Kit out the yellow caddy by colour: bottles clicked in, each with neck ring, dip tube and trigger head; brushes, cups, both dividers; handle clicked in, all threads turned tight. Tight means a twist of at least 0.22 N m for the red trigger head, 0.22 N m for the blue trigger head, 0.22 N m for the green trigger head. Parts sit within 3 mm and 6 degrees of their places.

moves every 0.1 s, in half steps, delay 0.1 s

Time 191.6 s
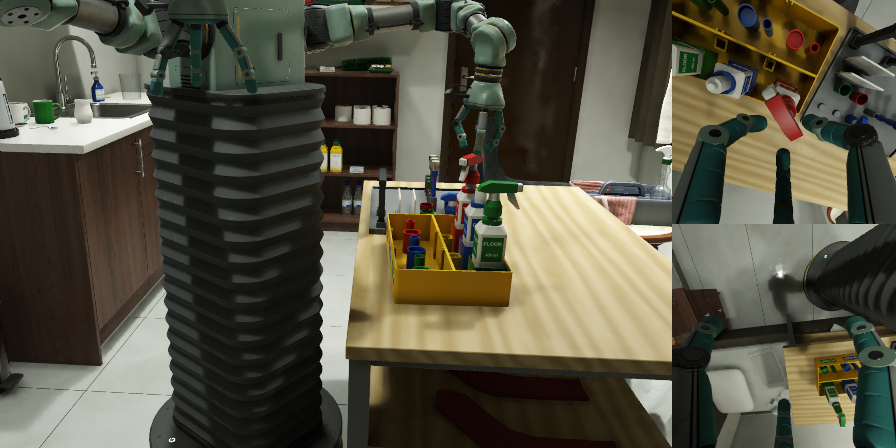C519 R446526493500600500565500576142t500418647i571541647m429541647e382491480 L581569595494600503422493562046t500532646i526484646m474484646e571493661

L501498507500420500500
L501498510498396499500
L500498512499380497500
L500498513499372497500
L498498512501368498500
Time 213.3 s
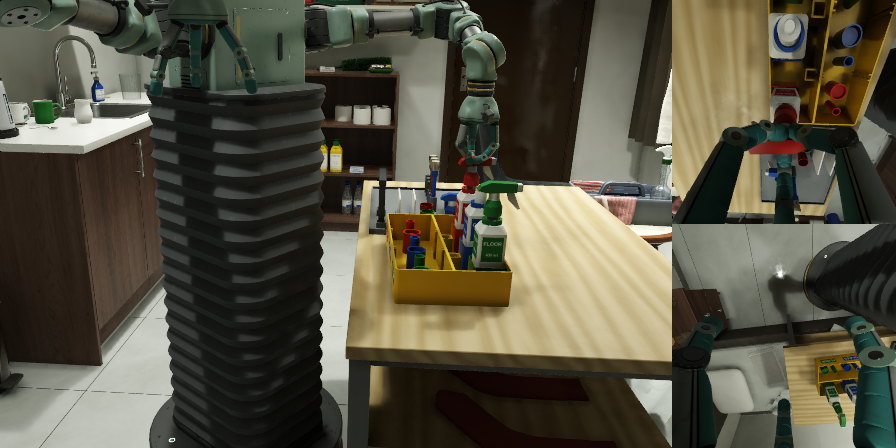C519 R446526492500600500565500576142t500418647i571541647m429541647e381491480 L581577594500600500412500453013t500513642i507502639m480489645e571498662

L493504510500542500500
L494504511499542502500
L494504511499542502500i480506484
L493506512499542502500
L492506514499542502500
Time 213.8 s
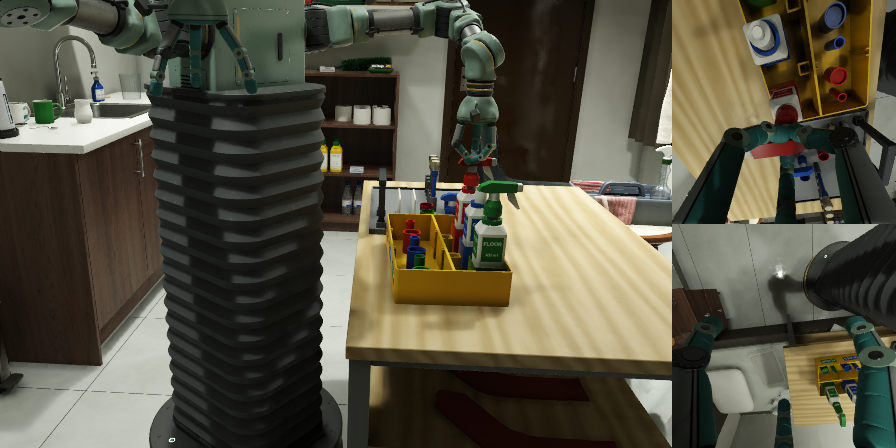C519 R446526492500600500565500576142t500418647i571541647m429541647e381491480 L580577594501600500402501480013t500513642i505502638m476492645e571497662

L494506515501544503500
L493506517501544503500i483506486m542517473
L493506517501544503500e500496496
L494506515499544502500e499492497
L496506516499544502500e499492497
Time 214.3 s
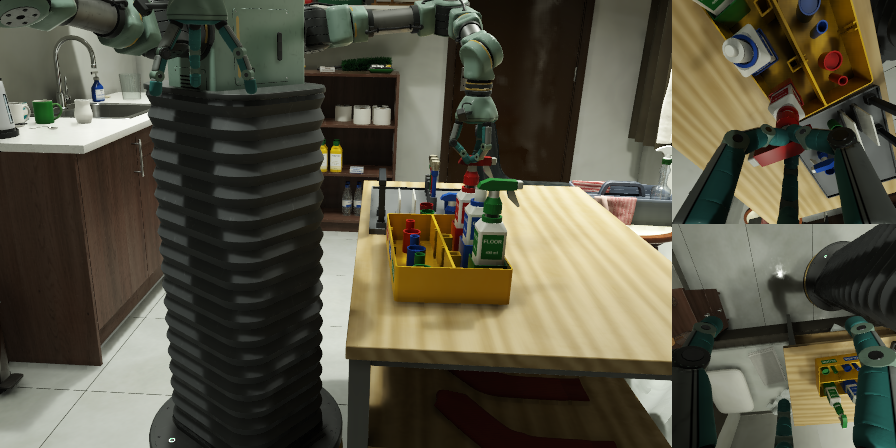C519 R446526492500600500565500576142t500418647i571541647m429541647e381491480 L580577594501600500400501509012t500511642i502499638m471495645e571496661

L496508516501544503500
L498508517501544503500
L500506512499544502500
L503504511497544501500
L504506509497542501500
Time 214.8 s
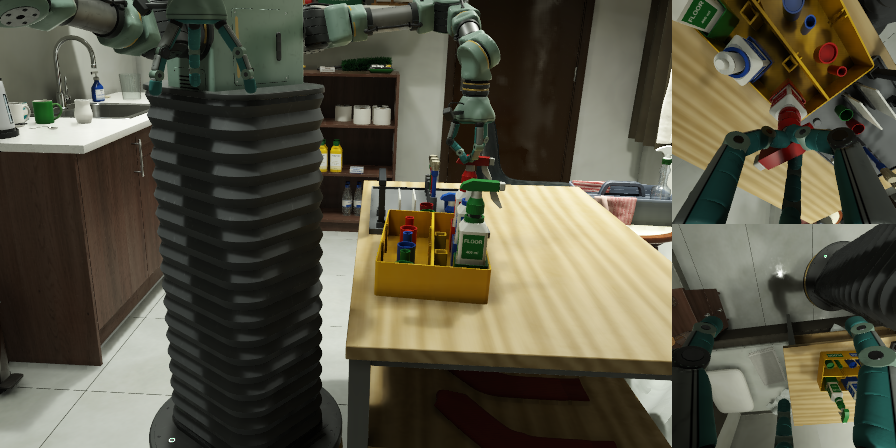C519 R446526493500600500565500576142t500418647i571541647m429541647e382491480 L578577595501600501407500538013t500510641i499499637m469499645e571494661

L506506510499532502500
hold
L506506510t500484490i490508490m550509473
hold
hold
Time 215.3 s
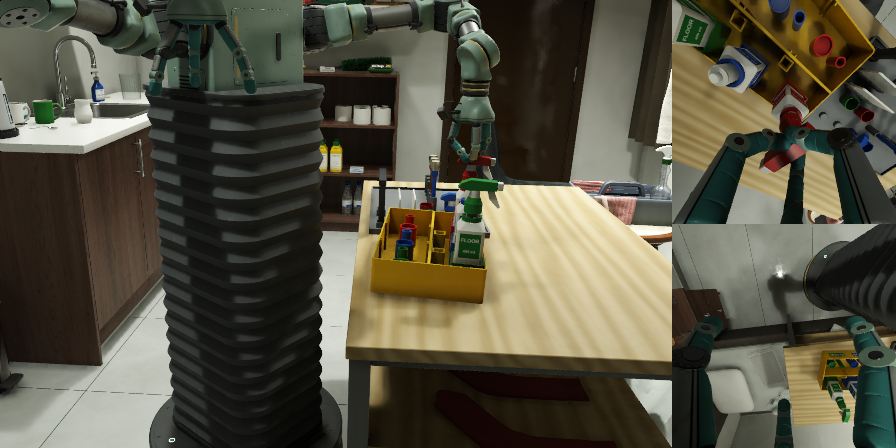C519 R446526492500600500565500576142t500418647i571541647m429541647e382491480 L578577595501600501414500551015t500509641i497498635m467502645e571494661

Lt500487492i494507493m547510475
L506504510t500500499i506500503m535504487
Lt500514504i522491509m516494498
L506502510t500519506i527487511m507488502
L504498509t500520505m507485501
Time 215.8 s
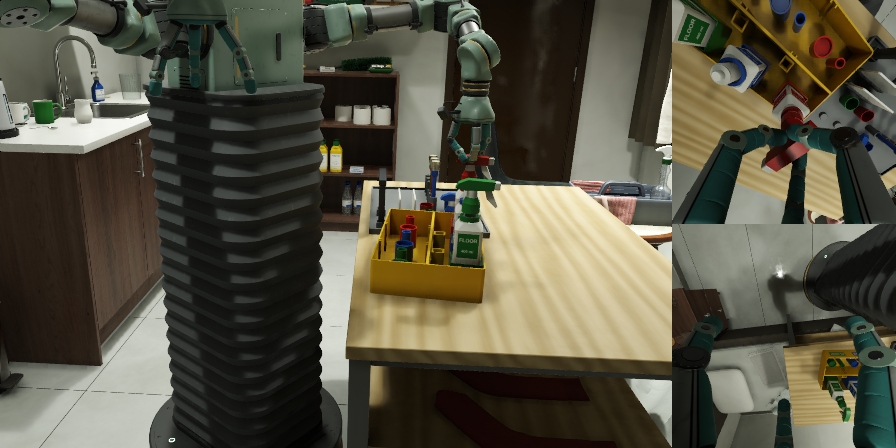C519 R446526492500600500565500576142t500418647i571541647m429541647e382491480 L578577595501600501414500551023t500514642i508494641m465504645e571494661

L504494509t500521506m509482502
L501482510t500522506m512483501
L500468509t500507504i497502500m513483500
L499458506t500501503m512487500
L502454505t500498501i496503500m512490499
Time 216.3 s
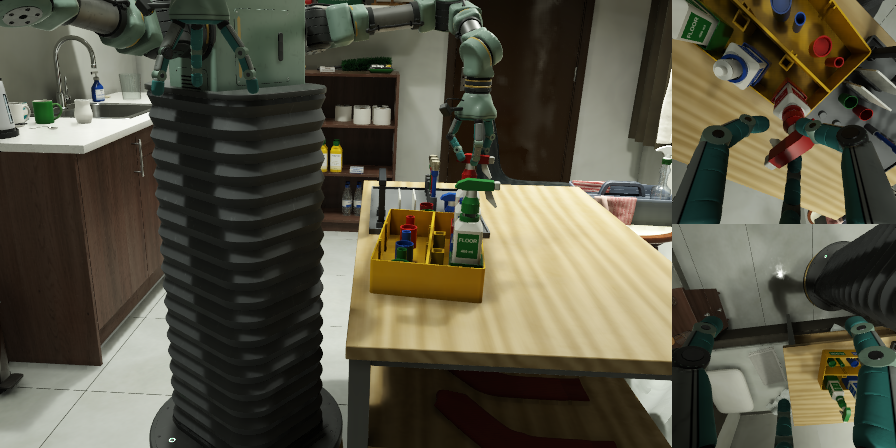C519 R447526493500600500565500576142t500418647i571541647m429541647e382492480 L579575596500600501414500551043t500522645i523487647m461492648e571493662

L503462504t500497501i496503500m510492499
L504474505t500497501i496502500m509494499
L504486505t500498501i496502500m509494499
L505494503t500497501i496502500m508495499
L503498504t500497501i496503500m507495499
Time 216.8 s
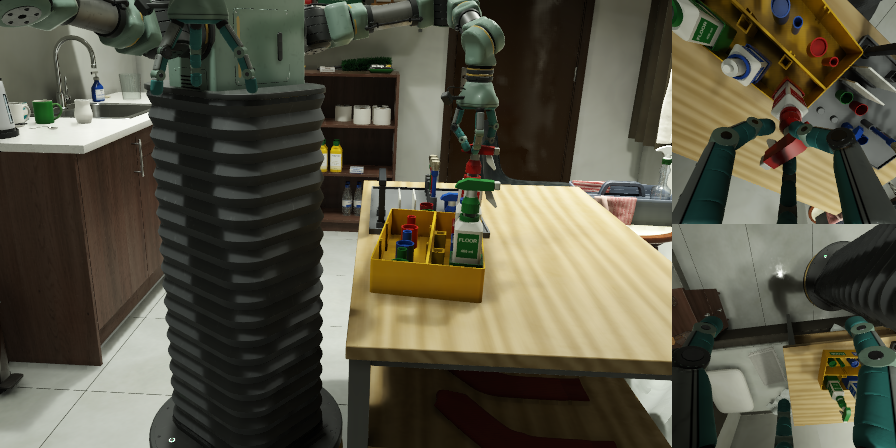C519 R446526493500600500565500576142t500418647i571541647m429541647e382492480 L580569597500600500415500552035t500515646i517490647m460485648e570490664

L501500503t500497501i496503500
Lt500496500i496503500m506496498
L501502503t500495500i495502500
L504504502t500495500i495502500m505496499
L504504502t500495500i495502500m504496500
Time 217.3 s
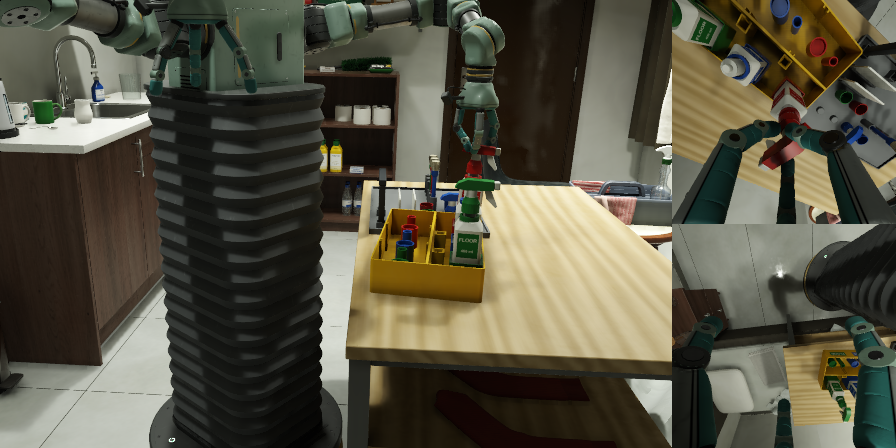C519 R446526493500600500565500576142t500418647i571541647m429541647e382492480 L580570597500600500415500552028t500509647i511494647m459483647e570490664

L502506501t500496500i495503500
L501512503i495503500
L501522503t500497498i496503497m507498499
L501532503t500492495i491506493m514502497
L501536503t500488493i485510489m521506496
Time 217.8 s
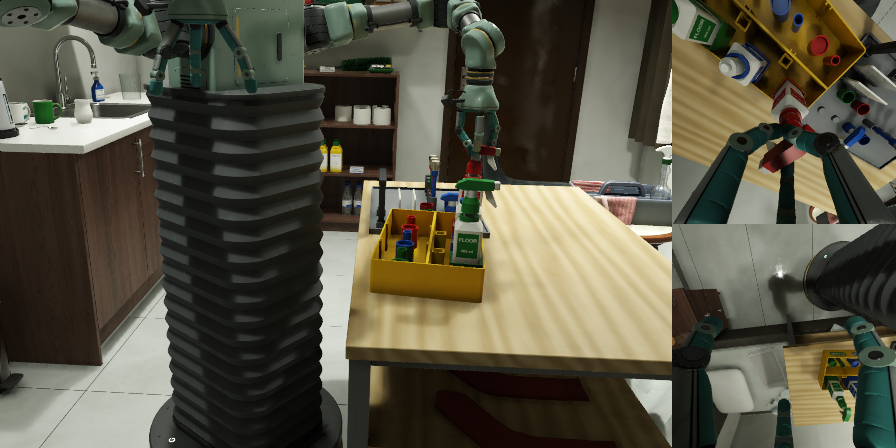C519 R446526493500600500565500576142t500418647i571541647m429541647e382492480 L580572596500600500415500552023t500505647i507495647m459482647e570491663

L500538504t500488493i485511489m521507495
hold
L503520504
hold
hold
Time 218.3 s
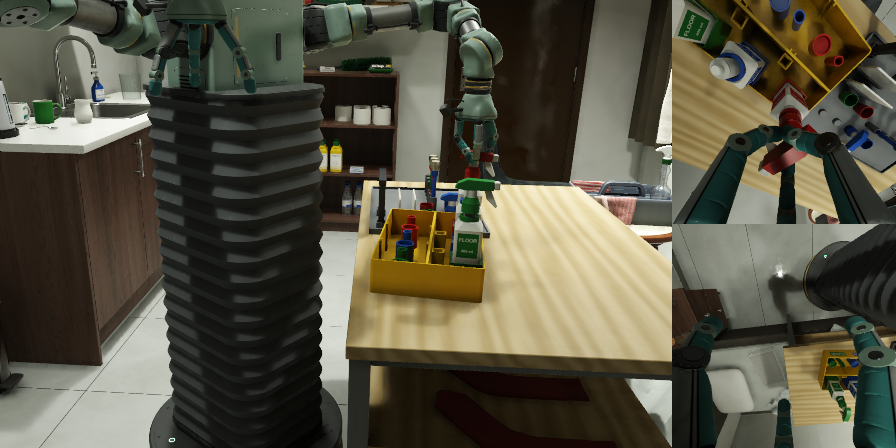C519 R446526493500600500565500576142t500418647i571541647m429541647e382492480 L580576596501600501414500552020t500504645i504494646m461484646e571493662

hold
hold
Lt500489494i487511490m519507496
L503502504t500497497i494507494m518507498
Lt500510500i507499499m517506499
L503498504t500519501i516494501m517503500
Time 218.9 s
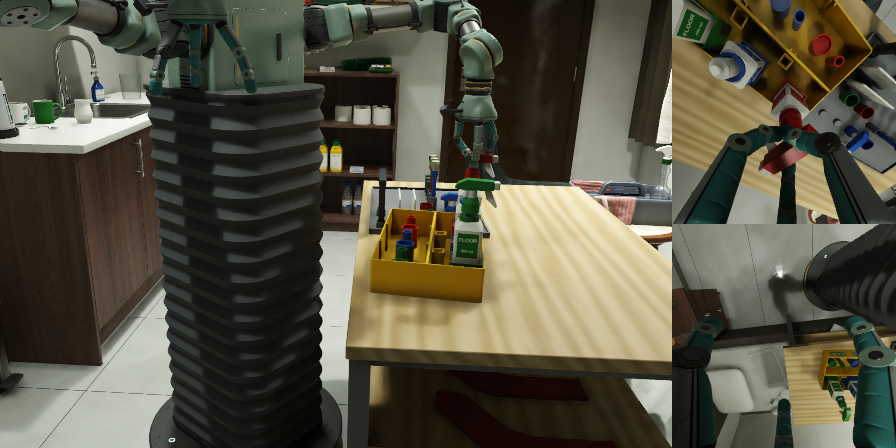C519 R446526493500600500565500576142t500418647i571541647m429541647e382492480 L580576596501600501414500552020t500504645i504494646m461485646e571494662

L500496504t500519501i516493502m518501500
L495488504t500518502m521499500
L493476505t500517502m524497498
L493464508t500504503i496502500m515492498
L494454511t500500502m511491498
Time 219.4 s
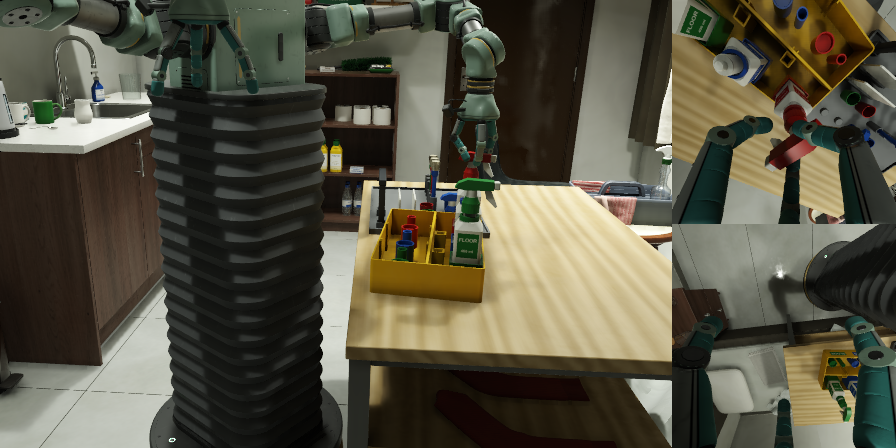C519 R447526492500600500565500576142t500418647i571541647m429541647e382492480 L581575596501600501414500551040t500521645i521488647m462493649e571493662

L498450512m510491498
L499462515t500498501i495503500
L499478515t500498501i495503500
L499490515t500498501i495503500m509495498
L500496513t500498501i495503499
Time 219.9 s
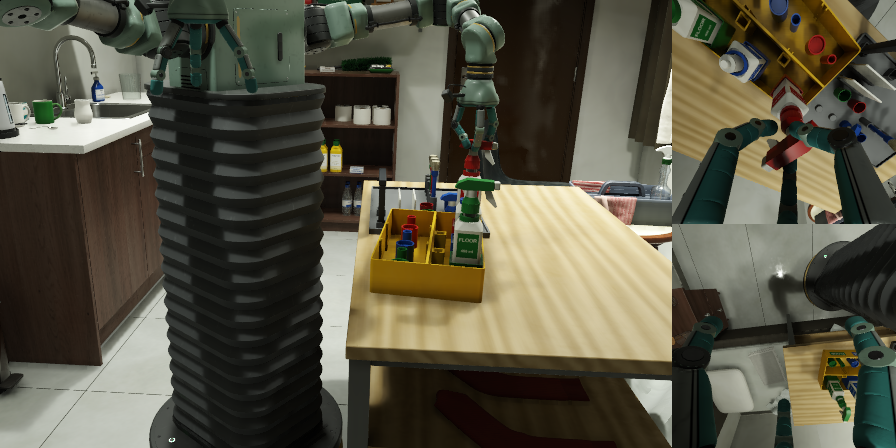C519 R446526493500600500565500576142t500418647i571541647m429541647e382492480 L580568599500600500414500552032t500514645i514492647m461487648e569490666

L499498511t500498501i495503499m508496498
L498500508t500498501i495503500m506496499
L499502506t500498501
L500504504t500498501i496502500m504497499
Lt500497501i496502500
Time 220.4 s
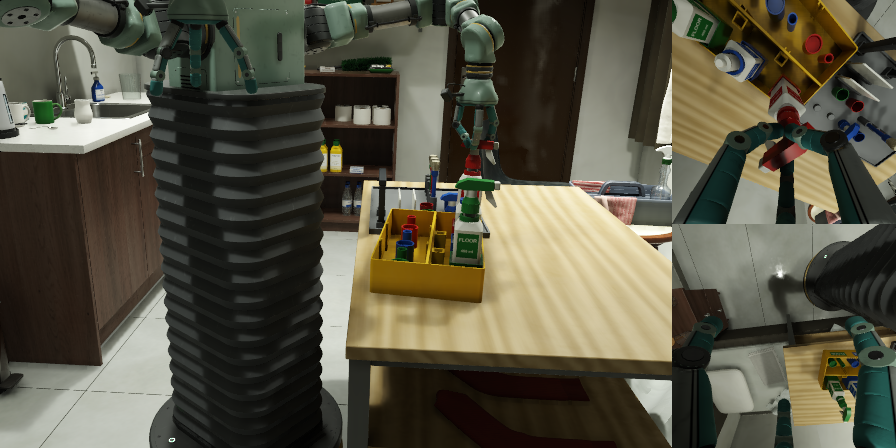C519 R446526493500600500565500576142t500418647i571541647m429541647e382492480 L580568600500600500415500552025t500509646i507496647m460482648e569490667

Lt500497501m503498499
Lt500499499i496503497m506500498
Lt500495496i490507493m513504497
Lt500491493i485510488m520508495
L500502504t500489494i484511488m521508495
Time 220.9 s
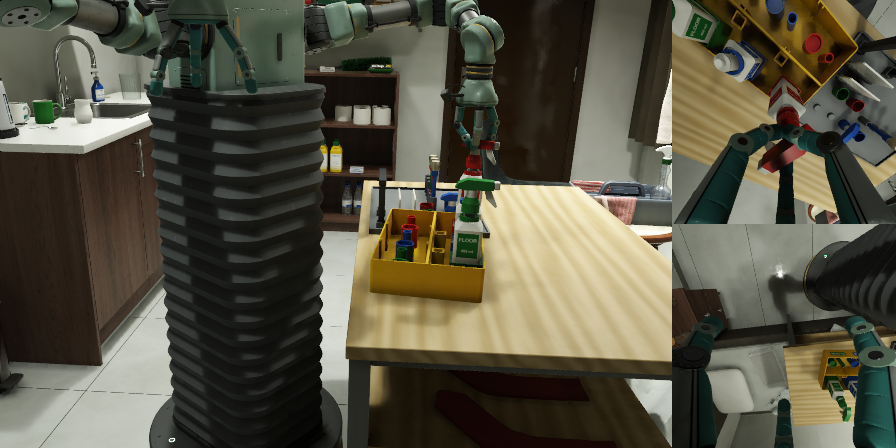C519 R446526493500600500565500576142t500418647i571541647m429541647e382492480 L580568600500600500415500552022t500506646i505496647m460481647e569490667

L498508499
L498516495
L499526490t500491495
L497534489
L498534492
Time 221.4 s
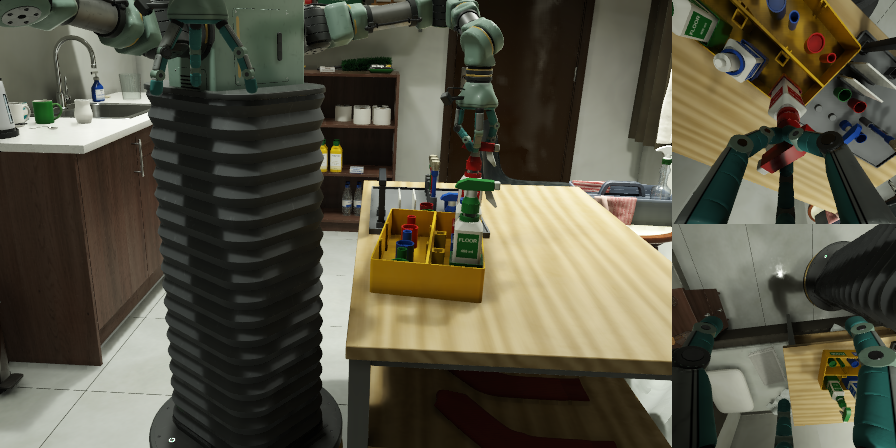C519 R446526493500600500565500576142t500418647i571541647m429541647e382492480 L580570599501600500415500552019t500505645i502494646m462482646e570491666

L497532494
L497526496
L498522499
L500518500
L502514501
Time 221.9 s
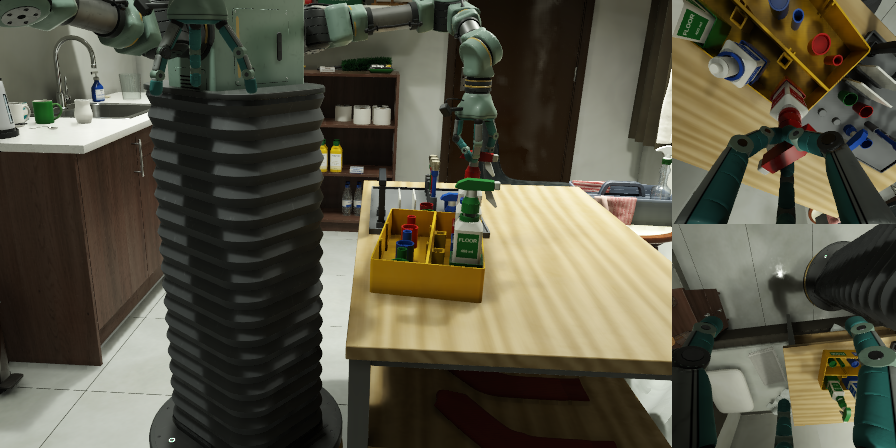C519 R446526493500600500565500576142t500418647i571541647m429541647e382492480 L580576597501600501415500552019t500505645i502494645m462483646e571493663

hold
L501506503
hold
hold
L502506505499492502500t500494496i491509492m517506496
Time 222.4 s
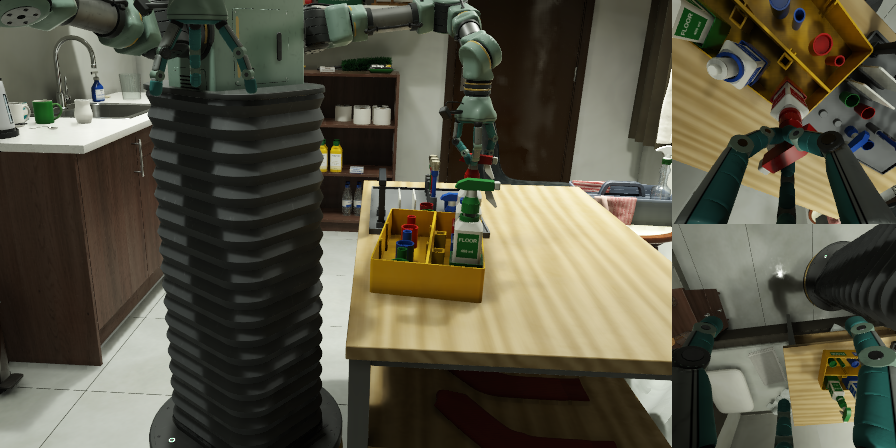C519 R446526493500600500565500576142t500418647i571541647m429541647e382492480 L580577597501600501414500552019t500505645i502495645m462484646e571494662

L502504505499480502500t500509500i506501498m513504498
L502502505497464501500t500525502i523491501m508501500
L500498504497450501500t500528502i528487502m505499501
L499498506499434502500t500527502m504498501
L497496505499426502500t500520501m504497501
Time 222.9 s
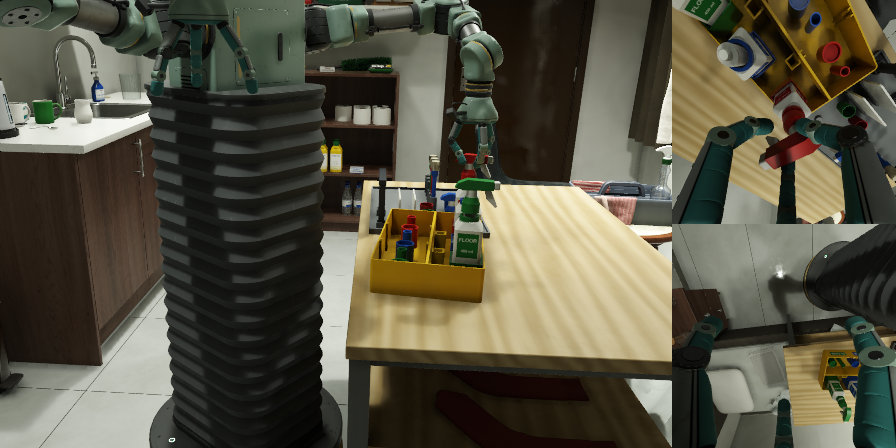C519 R447526492500600500565500576142t500418647i571541647m429541647e382492480 L580578597501600500405501531046t500528646i523486646m466485646e571495663

L498496504499422502500t500512500m503497501
L498496504500424500500t500499500m501498500
L499496502500436500500t500494500
L501496503500450500500
L501492503498470499500t500497500
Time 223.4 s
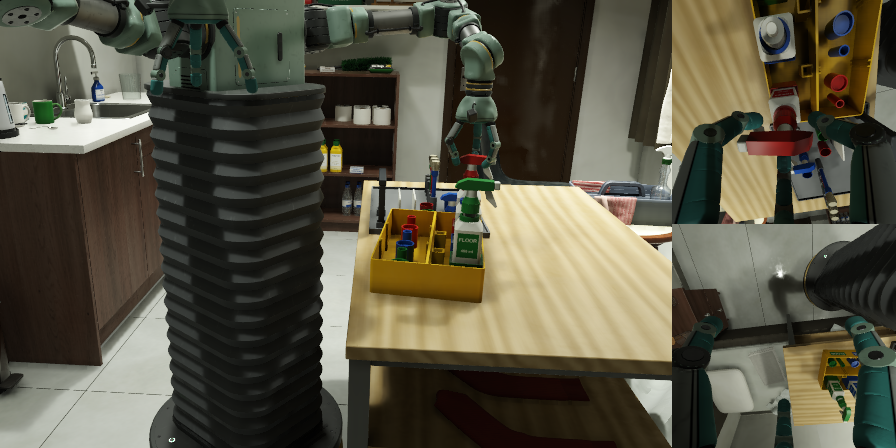C519 R446526493500600500565500576142t500418647i571541647m429541647e382492480 L580577597500600500403500478057t500538647i531482647m469482647e571497664

L498488504
L498478504
L498468504500500500500
L498460504
L498462504
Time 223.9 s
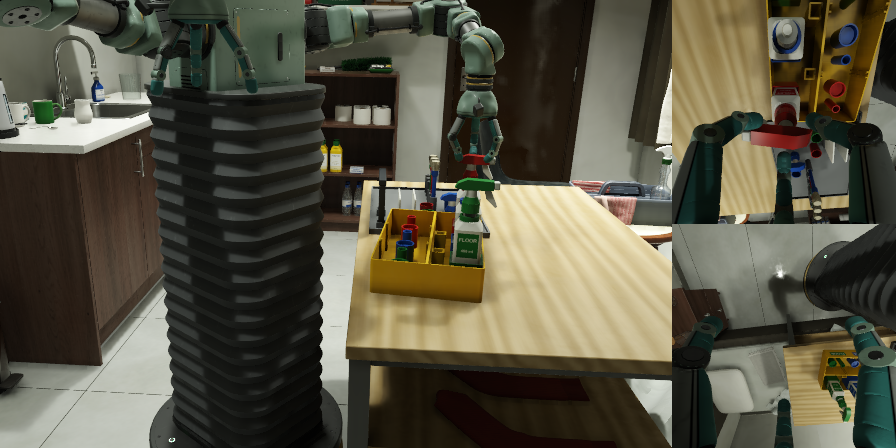C519 R446526493500600500565500576142t500418647i571541647m429541647e382492480 L580574598500600500405500468056t500536646i531482647m469482646e571496665

L498470508
L500480513
L498488517
L499494515
L498498512
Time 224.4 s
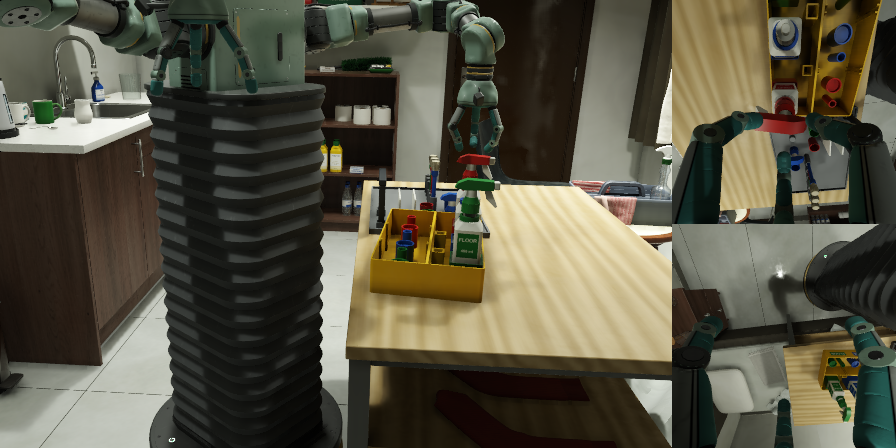C519 R446526493500600500565500576142t500418647i571541647m429541647e382492480 L580569599500600500405500468056t500536646i531482647m469482646e570494667

hold
hold
hold
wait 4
Lt500495500i495503500m504502500
L499500502
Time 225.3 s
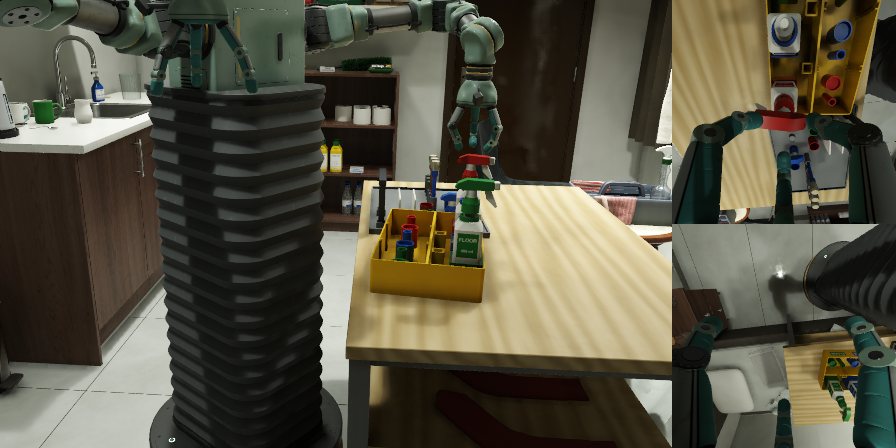C519 R446526493500600500565500576142t500418647i571541647m429541647e382492480 L580569600500600500405500469056t500536646i531482647m469482646e569494669

Lt500495500i495503500m504502500
Lt500495500i495503500m504502500
L498500504t500495500i495503500m504502500
Lt500495500i495503500m504502500
L498500504t500495500i495503500m504502500
